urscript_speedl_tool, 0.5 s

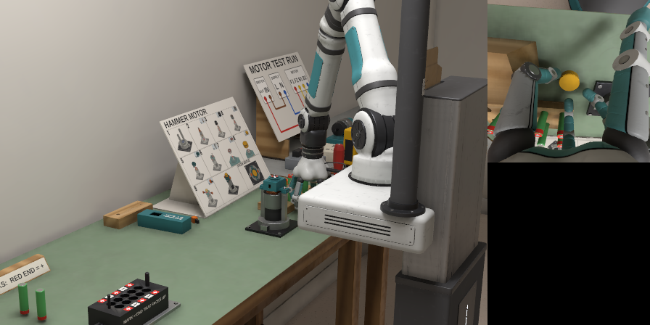R 191 708 2028, -1 100 4, -99 0 -15, 52, tips 0 -34 147, 109 -36 133, 20 28 147, -20 27 146, -111 -36 131. Base. Camera 1594, 0 27 96, 100 0 0

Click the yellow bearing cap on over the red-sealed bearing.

speedl(in_tool([0.000, 0.000, 0.034, 0.01, 0.05, 0.00]), a=5)
rq_move(172)
set_thumb([0.000, 0.000, 0.000])
set_index([0.004, 0.000, -0.004])
set_middle([0.000, 0.000, 0.000])
set_ring([0.000, 0.000, 0.000])
set_little([0.000, 0.000, 0.000])
set_base([0.000, 0.000, 0.000])
